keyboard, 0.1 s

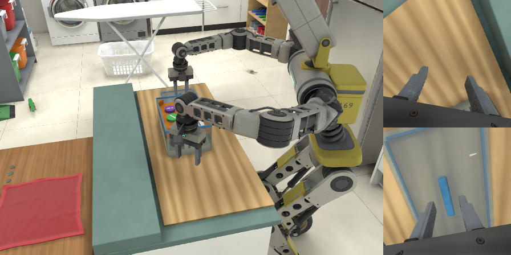R -62 800 1472, 0 100 0, 97 0 24, 39. L -23 741 904, 0 100 0, -85 0 52, 63. Base. Camera 871, -1 56 83, 100 2 0

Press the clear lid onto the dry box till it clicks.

R> f9
